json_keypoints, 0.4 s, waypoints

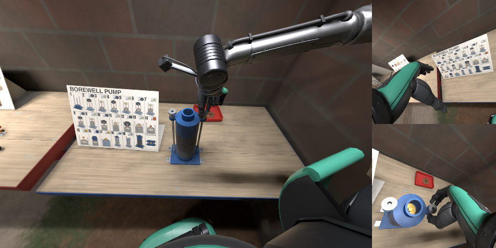R 410 -207 1034, -1 1 -100, 73 -69 -1, 29, tips 15 25 123, 24 68 125, 6 69 125, -10 43 56, -22 42 51. L 425 247 1210, 0 0 -100, -100 0 0, 96, tips 15 12 123, 21 -106 124, 4 -106 125, -13 -107 122, -28 -104 102. Base. Head -20 40. Camera 128 -29 1309, 64 -26 -72, -34 -94 4
{"right": {"points": [411.9, -207.6, 1153.7, 392.7, -190.0, 1034.0, 428.2, -223.5, 1033.3], "thumb": [14.9, 24.6, 123.4], "index": [24.2, 67.8, 125.0], "middle": [5.9, 69.0, 125.3], "ring": [-10.0, 42.9, 56.2], "little": [-22.0, 42.2, 50.8]}, "left": {"points": [425.0, 247.2, 1330.4, 367.5, 247.3, 1210.2, 483.5, 247.4, 1210.7], "thumb": [15.1, 12.0, 123.1], "index": [21.1, -105.7, 124.2], "middle": [4.0, -106.2, 125.3], "ring": [-12.5, -106.9, 121.5], "little": [-28.1, -104.4, 102.2]}, "base": [0.0, 0.0, 0.000], "head": [-0.349, 0.699]}

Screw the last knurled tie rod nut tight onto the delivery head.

{"right": {"points": [411.0, -207.1, 1153.7, 385.8, -209.7, 1033.9, 434.2, -202.7, 1033.5], "thumb": [14.9, 24.7, 124.4], "index": [24.2, 68.9, 125.0], "middle": [5.9, 68.4, 125.3], "ring": [-9.9, 39.8, 63.1], "little": [-21.2, 39.9, 57.7]}, "left": {"points": [425.2, 246.6, 1330.1, 367.6, 246.9, 1209.9, 483.6, 247.0, 1210.3]}, "base": [0.0, 0.1, 0.000]}
